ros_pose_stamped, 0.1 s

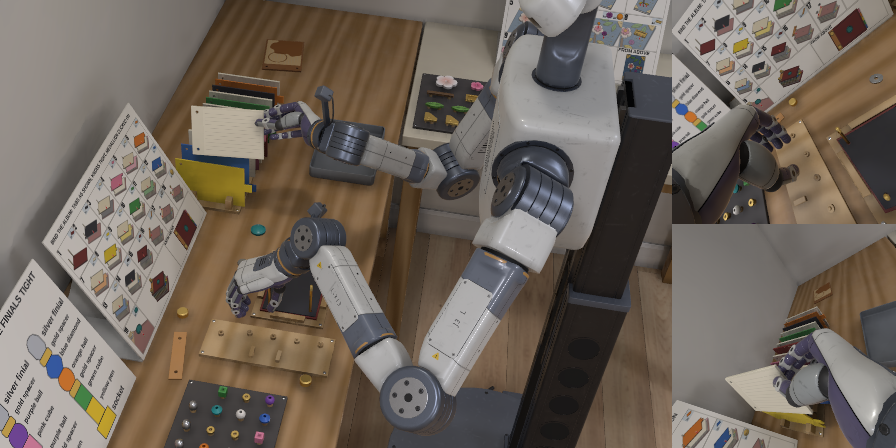R 580 -172 228, 96 1 -30, -1 -100 -8, 0, tips 16 41 123, 19 56 125, 4 54 124, -13 51 121, -28 53 109. L 498 201 95, 0 0 -100, -100 0 0, 31, tips 15 -24 125, 21 -70 126, 4 -70 126, -12 -70 122, -28 -72 110. Base. Camera 230 1342 1325, 9 -75 -66, -98 -17 6
right_pose: {position: {x: 0.5796, y: -0.1719, z: 0.2281}, orientation: {x: -0.804, y: 0.027, z: -0.593, w: 0.028}}
right_gripper: {position: 0.0000}
right_thumb: {thumb_x: 0.0161, thumb_y: 0.0406, thumb_z: 0.1228}
right_index: {index_x: 0.0194, index_y: 0.0558, index_z: 0.1247}
right_middle: {middle_x: 0.0041, middle_y: 0.0538, middle_z: 0.1243}
right_ring: {ring_x: -0.0126, ring_y: 0.0509, ring_z: 0.1214}
right_little: {little_x: -0.0276, little_y: 0.0532, little_z: 0.1095}
left_pose: {position: {x: 0.4980, y: 0.2013, z: 0.0951}, orientation: {x: 0.707, y: -0.707, z: 0.000, w: 0.001}}
left_gripper: {position: 0.0310}
left_thumb: {thumb_x: 0.0147, thumb_y: -0.0239, thumb_z: 0.1246}
left_index: {index_x: 0.0210, index_y: -0.0700, index_z: 0.1256}
left_middle: {middle_x: 0.0042, middle_y: -0.0699, middle_z: 0.1258}
left_ring: {ring_x: -0.0124, ring_y: -0.0704, ring_z: 0.1216}
left_little: {little_x: -0.0276, little_y: -0.0724, little_z: 0.1096}
base: {forward: 0.0000, left: 0.0000, turn_left: 0.000}

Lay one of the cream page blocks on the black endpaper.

right_pose: {position: {x: 0.5662, y: -0.1550, z: 0.2311}, orientation: {x: -0.805, y: 0.019, z: -0.570, w: 0.163}}
right_thumb: {thumb_x: 0.0174, thumb_y: 0.0601, thumb_z: 0.1140}
right_index: {index_x: 0.0196, index_y: 0.0418, index_z: 0.1188}
right_middle: {middle_x: 0.0040, middle_y: 0.0498, middle_z: 0.1216}
right_ring: {ring_x: -0.0121, ring_y: 0.0491, ring_z: 0.1207}
right_little: {little_x: -0.0275, little_y: 0.0531, little_z: 0.1095}
left_pose: {position: {x: 0.4979, y: 0.2011, z: 0.0953}, orientation: {x: 0.707, y: -0.707, z: 0.000, w: 0.000}}
left_gripper: {position: 0.0309}
left_thumb: {thumb_x: 0.0147, thumb_y: -0.0237, thumb_z: 0.1246}
left_index: {index_x: 0.0209, index_y: -0.0694, index_z: 0.1257}
left_middle: {middle_x: 0.0042, middle_y: -0.0698, middle_z: 0.1259}
left_ring: {ring_x: -0.0124, ring_y: -0.0704, ring_z: 0.1217}
left_little: {little_x: -0.0275, little_y: -0.0722, little_z: 0.1096}
base: {forward: 0.0000, left: 0.0001, turn_left: 0.000}
